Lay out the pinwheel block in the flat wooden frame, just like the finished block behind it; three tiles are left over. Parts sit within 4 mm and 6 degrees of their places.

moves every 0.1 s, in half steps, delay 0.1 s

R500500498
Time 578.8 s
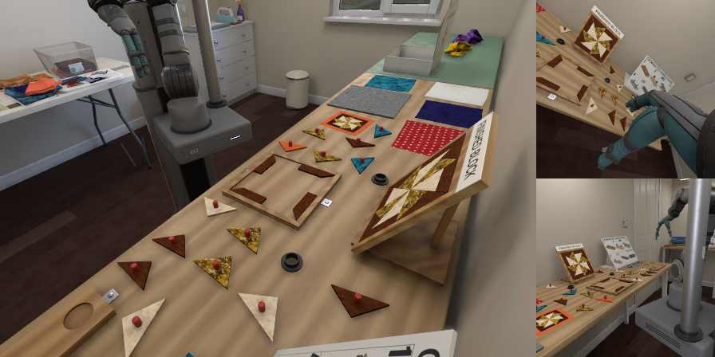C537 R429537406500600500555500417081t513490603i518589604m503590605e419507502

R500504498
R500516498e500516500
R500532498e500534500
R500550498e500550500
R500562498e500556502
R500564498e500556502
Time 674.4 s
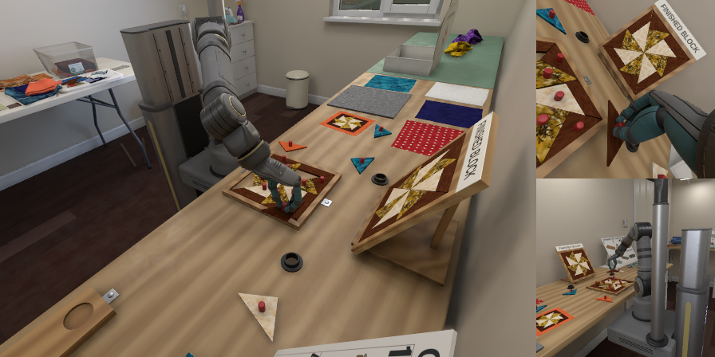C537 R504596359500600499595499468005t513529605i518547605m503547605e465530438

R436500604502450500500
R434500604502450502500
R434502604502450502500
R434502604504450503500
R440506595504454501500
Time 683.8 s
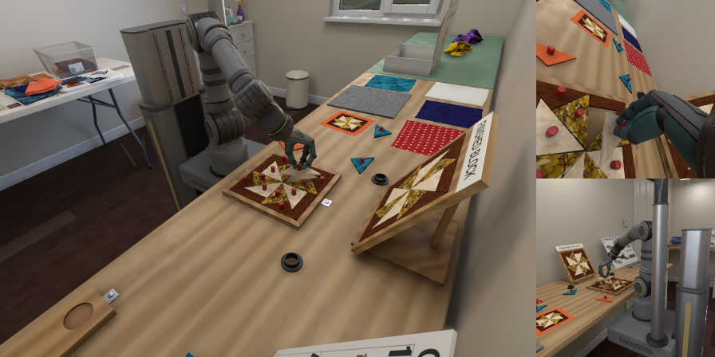C537 R517598397500600500595500531005t513530604i518546605m503549605e459529453

R508516524
hold
hold
hold
R496510501508492499500
R491522504514484499500
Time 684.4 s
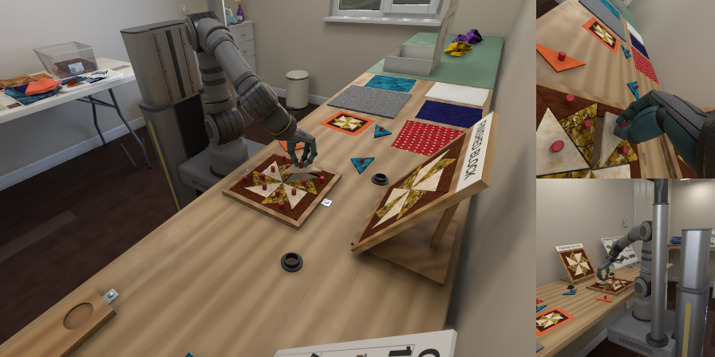C537 R518600401500600500593500536005t513530604i518546605m503549605e458529453

R491530504516486503500
R496528501513490506500
R505520497509496508500
R511510496
R511504496500500500500
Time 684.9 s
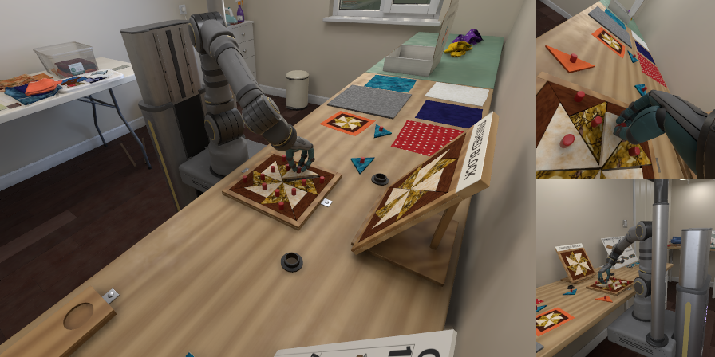C537 R517605402497600509590499543005t513530604i518546605m503549605e463529447

R509502498496500497500
R504504499493500493500
R500508500492500488500
R498510502490500486500
R496510501492500488500
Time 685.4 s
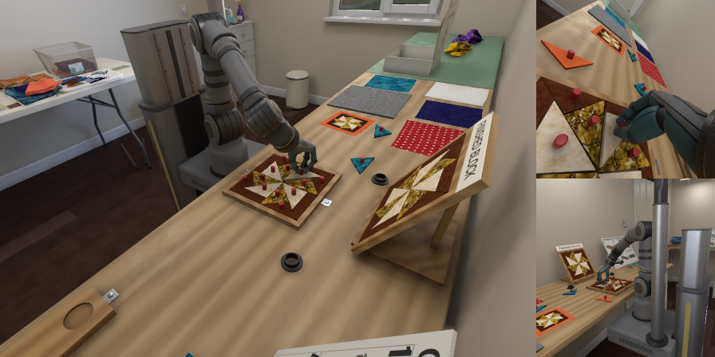C537 R518607401501600506590497543005t513530604i518546605m503549605e462529448

R498508502493500493500
hold
hold
hold
Rt500503500
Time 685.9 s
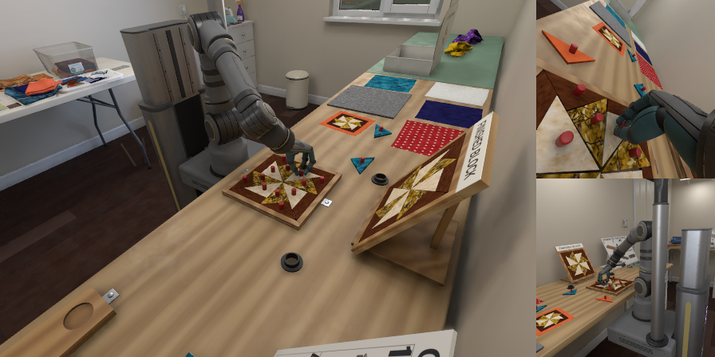C537 R518608402506600502590494543005t512530605i518546605m503549605e461529449

R500498498t500501500i500499500m500499500
Rt500499500i500501500m500501500
R500494498i500502500m500502500
R500484498t500498500i500503500m500502500
R500468500t500497500i500503500m500503500
R500444500t500494500i500507500m500505500
R500420500t500489500i500513500m500510500
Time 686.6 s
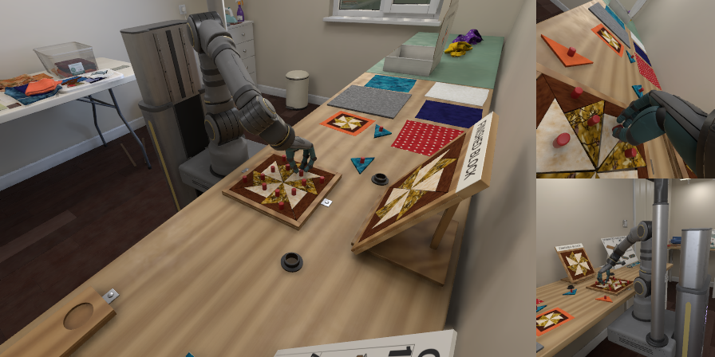C537 R518603402506600502590494543012t512526605i518550605m503553606e459529451

R497396495t500491500m500509500
R493380493
R486386489
R478402486
R471440480
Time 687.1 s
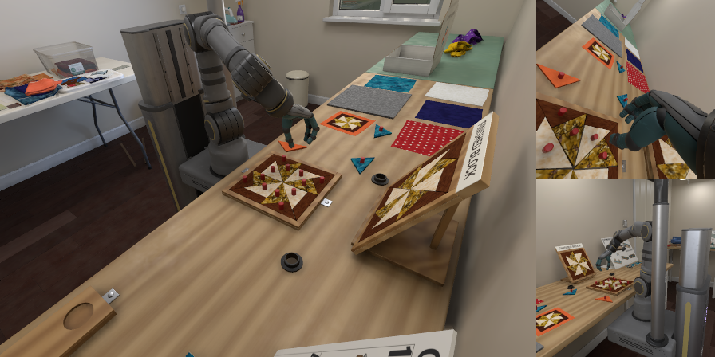C537 R516580400506600502590494543031t512518604i518561605m503561606e457530455

R469470478
R477492484
hold
hold
R500500498
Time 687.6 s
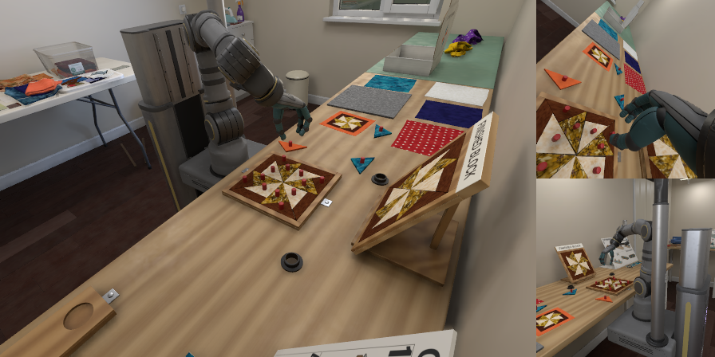C537 R511577397506600502590494543032t512517604i518561605m503561606e457529454

hold
hold
hold
hold
hold
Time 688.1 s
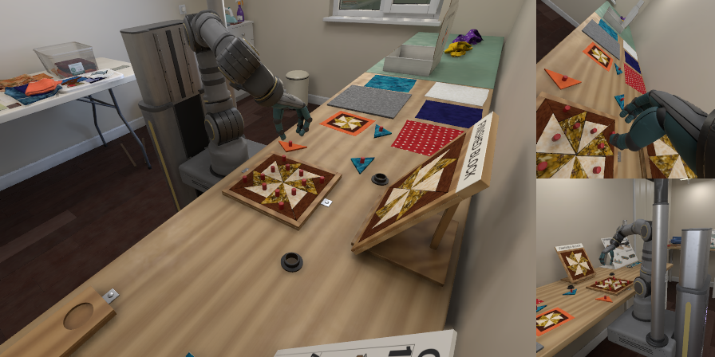C537 R511577397506600502590494543032t512517604i518561605m503561606e457529454

hold
hold
hold
hold
hold
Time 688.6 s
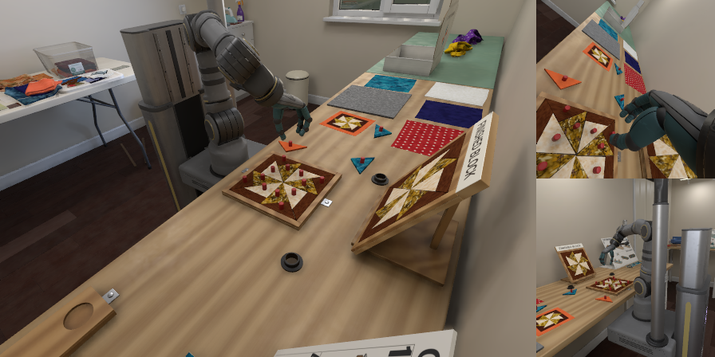C537 R511577397506600502590494543032t512517604i518561605m503561606e457529454

done
